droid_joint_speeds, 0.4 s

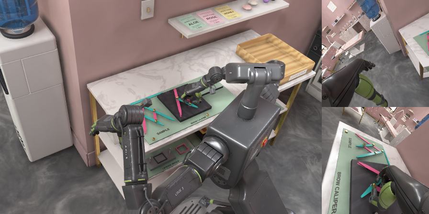R joints 39 78 -54 123 68 -46 9, 401 -271 47, 0 -1 -100, 80 59 0, 8, tips 18 31 106, 18 64 107, 6 43 69, -10 41 61, -22 41 55. L joints 6 95 38 121 97 -94 34, 344 373 357, 0 0 -100, -100 0 0, 96, tips 15 12 123, 21 -106 124, 4 -106 125, -13 -107 122, -28 -104 102. Torso joints 362. Base. Camera -244 932 1289, 41 -60 -69, -78 -62 7

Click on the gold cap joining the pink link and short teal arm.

[0.02, 0.01, 0.01, 0.01, 0.02, -0.02, 0.00, 0.92, 0.000, 0.000, 0.000, 0.000, 0.000, 0.000, 0.000, 0.000, 0.006, 0.000, -0.001, 0.004, 0.002, -0.004, 0.010, 0.00, 0.00, 0.00, 0.00, 0.00, 0.00, 0.00, 0.00, 0.000, 0.000, 0.000, 0.000, 0.000, 0.000, 0.000, 0.000, 0.000, 0.000, 0.000, 0.000, 0.000, 0.000, 0.000, 0.000, 0.000, 0.000, 0.000]
